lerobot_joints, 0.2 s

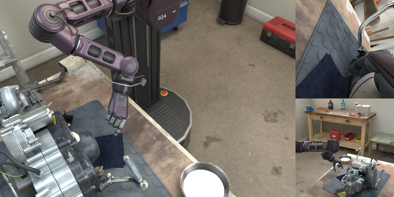R joints -24 104 -14 139 -151 81 -87, 316 -408 92, -20 -37 -91, 87 -49 1, 45, tips 12 0 104, 13 79 105, 5 36 62, -8 34 55, -18 33 50. Torso joints 572. Camera 843 -685 851, -53 42 -74, 63 77 -1
{"j1.pos": -23.6, "j2.pos": 104.0, "j3.pos": -13.7, "j4.pos": 138.6, "j5.pos": -151.4, "j6.pos": 80.9, "j7.pos": -86.5, "grip.pos": 56, "thumb_x.pos": 12.2, "thumb_y.pos": -0.2, "thumb_z.pos": 104.0, "index_x.pos": 12.8, "index_y.pos": 78.9, "index_z.pos": 105.0, "middle_x.pos": 5.0, "middle_y.pos": 36.4, "middle_z.pos": 62.1, "ring_x.pos": -8.2, "ring_y.pos": 33.7, "ring_z.pos": 55.2, "little_x.pos": -18.1, "little_y.pos": 32.9, "little_z.pos": 50.2, "t1.pos": 572.1}

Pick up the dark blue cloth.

{"j1.pos": -23.7, "j2.pos": 104.4, "j3.pos": -13.8, "j4.pos": 138.5, "j5.pos": -151.1, "j6.pos": 80.4, "j7.pos": -86.2, "grip.pos": 56, "thumb_x.pos": 12.2, "thumb_y.pos": -0.1, "thumb_z.pos": 104.0, "index_x.pos": 12.0, "index_y.pos": 79.0, "index_z.pos": 105.3, "middle_x.pos": 5.0, "middle_y.pos": 36.5, "middle_z.pos": 61.9, "ring_x.pos": -8.3, "ring_y.pos": 33.8, "ring_z.pos": 55.5, "little_x.pos": -18.0, "little_y.pos": 32.9, "little_z.pos": 50.3, "t1.pos": 572.1}
